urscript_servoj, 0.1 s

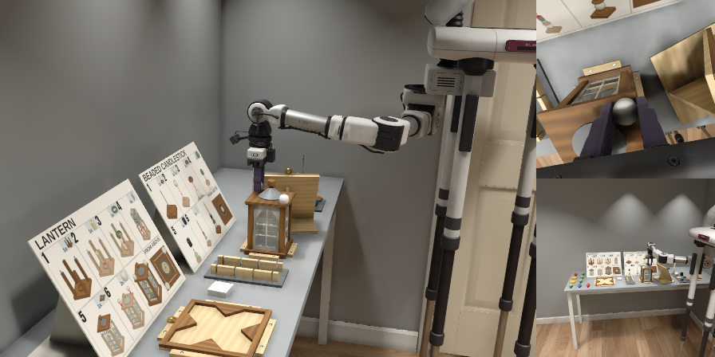R joints -78 90 83 81 92 97 -2, 707 367 181, 0 1 -100, -1 -100 -1, 27. Torso joints 674. Base. Camera 332 1921 672, 21 -94 -28, -97 -23 3
servoj([-1.3610, 1.5729, 1.4425, 1.4058, 1.5994, 1.7004, -0.0367])
rq_move(193)
set_torso([0.674])
set_base([0.000, 0.000, 0.0000])

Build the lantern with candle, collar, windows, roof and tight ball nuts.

servoj([-1.3660, 1.5754, 1.4487, 1.4125, 1.5919, 1.6865, 0.4747])
rq_move(205)
